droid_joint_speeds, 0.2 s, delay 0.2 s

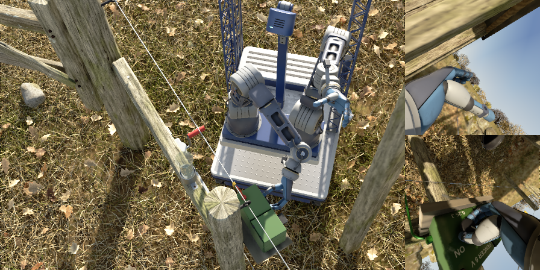R joints -18 11 34 110 -80 61 2, 641 71 884, 60 -77 -21, 61 61 -50, 30, tips 13 16 105, 18 59 105, 3 59 105, -10 58 102. L joints -17 -34 -13 98 83 -20 3, 493 225 1357, 83 -33 45, -33 -94 -8, 81, tips 13 10 103, 18 -89 104, 3 -89 105, -11 -90 102. Torso joints 224. Camera 1373 213 2888, -42 -20 -89, -27 96 -9

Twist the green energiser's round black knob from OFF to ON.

[0.01, -0.04, -0.01, 0.07, -0.06, -0.07, 0.13, 0.89, 0.004, 0.013, -0.009, 0.001, -0.024, -0.011, 0.004, -0.022, -0.003, 0.000, -0.025, 0.000, 0.00, 0.00, 0.00, 0.00, 0.00, 0.00, 0.00, 0.00, 0.000, 0.000, 0.000, 0.000, 0.000, 0.000, 0.000, 0.000, 0.000, 0.000, 0.000, 0.000, -0.001]
